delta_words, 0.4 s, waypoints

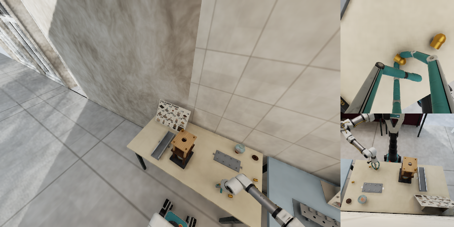R 422 1126 248, 8 97 24, -30 25 -92, 44, tips 0 53 154, 15 7 199, -15 6 199. Base. Camera 1148, 0 71 70, 100 1 0

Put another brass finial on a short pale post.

R left 9 up 91 away 11 tipnear 7 cw 11 tipleft 13 close 15t500500500i492499498m508498498
